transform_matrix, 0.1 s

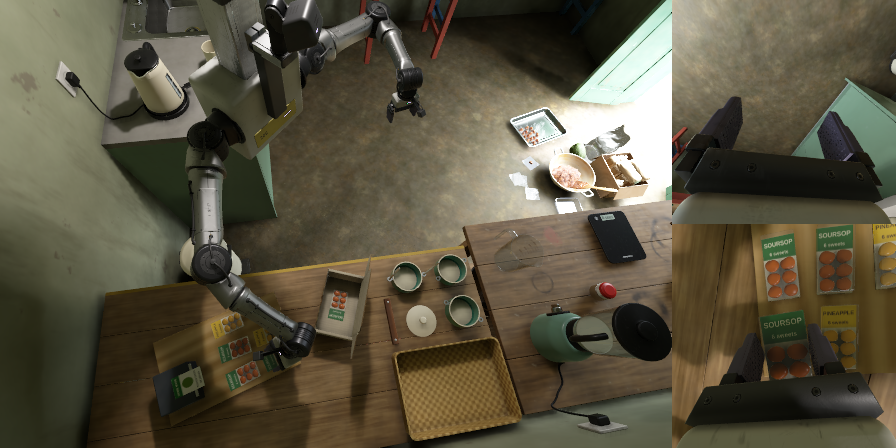R 566 -593 88, -25 -54 -80, -91 41 0, 55. L 375 424 167, 6 -1 -100, -53 -85 -2, 94. Base. Camera 679 -490 1192, -20 32 -93, 80 60 4
right matrix: -0.332 -0.911 -0.246 0.566 -0.732 0.413 -0.542 -0.593 0.595 0.000 -0.804 0.088; gripper: 0.055
left matrix: 0.844 -0.534 0.061 0.375 -0.534 -0.845 -0.010 0.424 0.057 -0.024 -0.998 0.167; gripper: 0.094
base: 0.000 0.000 0.000

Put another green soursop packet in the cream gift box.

right matrix: -0.236 -0.957 -0.170 0.573 -0.784 0.291 -0.548 -0.557 0.574 0.004 -0.819 0.110; gripper: 0.053
left matrix: 0.844 -0.534 0.060 0.374 -0.534 -0.845 -0.009 0.425 0.056 -0.025 -0.998 0.167
